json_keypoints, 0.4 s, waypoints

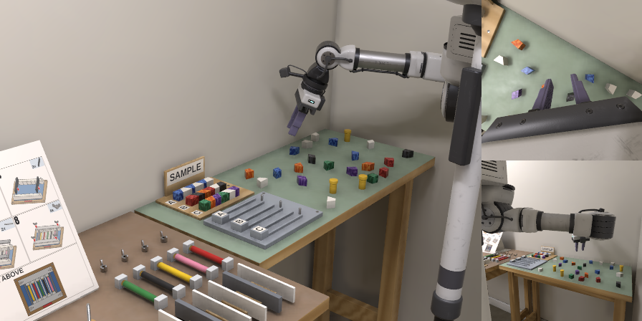R 783 16 107, 27 26 -92, 82 -56 8, 35. Base. Camera -589 1162 701, 76 -54 -36, -57 -82 1
{"arm": {"points": [750.1, -16.1, 218.2, 760.3, 31.0, 104.9, 805.6, 0.1, 109.5]}, "base": [0.0, 0.0, 0.000]}

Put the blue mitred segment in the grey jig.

{"arm": {"points": [796.7, -80.5, 163.1, 815.2, -26.3, 54.1, 853.0, -66.2, 54.5]}, "base": [-0.1, -0.2, 0.000]}
